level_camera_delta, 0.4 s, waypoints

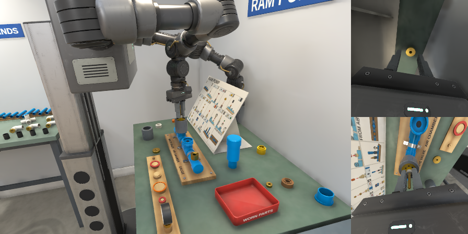R 2 329 824, 0 100 0, -78 0 -63, 15. L 306 451 1038, 0 100 0, 98 0 21, 44. Base. Camera 491, -2 38 92, 100 6 0

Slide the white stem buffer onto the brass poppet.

R500500500500500500517 L500500500 B500500500
